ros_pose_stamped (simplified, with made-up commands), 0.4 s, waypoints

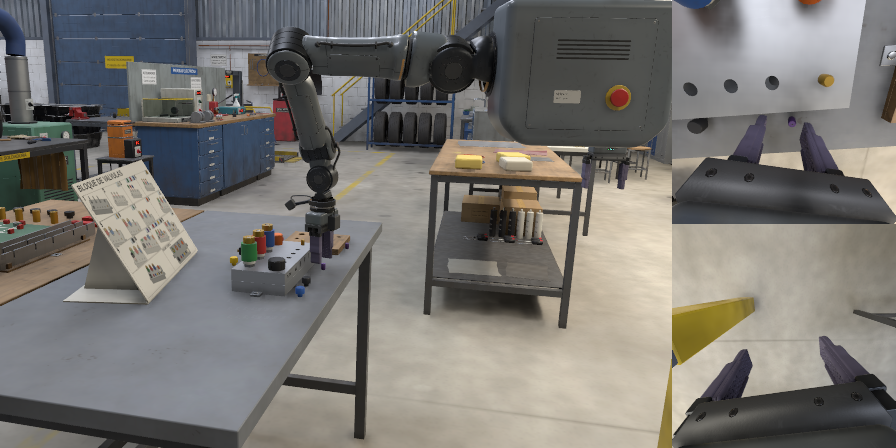R 518 -289 205, 0 0 -100, 0 100 0, 94. L 231 527 41, 0 0 -100, 91 -42 0, 48. Base. Camera -1269 420 485, 97 5 -23, 5 -100 2
right_pose: {position: {x: 0.5181, y: -0.2890, z: 0.2053}, orientation: {x: 0.000, y: -1.000, z: 0.000, w: 0.000}}
right_gripper: {position: 0.0940}
left_pose: {position: {x: 0.2307, y: 0.5268, z: 0.0410}, orientation: {x: 0.843, y: 0.538, z: -0.001, w: 0.000}}
left_gripper: {position: 0.0479}
base: {forward: 0.0000, left: 0.0000, turn_left: 0.000}

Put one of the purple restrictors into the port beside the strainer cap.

right_pose: {position: {x: 0.5181, y: -0.2893, z: 0.2053}, orientation: {x: 0.000, y: -1.000, z: 0.000, w: 0.000}}
left_pose: {position: {x: 0.2412, y: 0.5234, z: 0.0232}, orientation: {x: 0.843, y: 0.538, z: 0.000, w: 0.001}}
left_gripper: {position: 0.0289}
base: {forward: -0.0005, left: 0.0002, turn_left: 0.001}
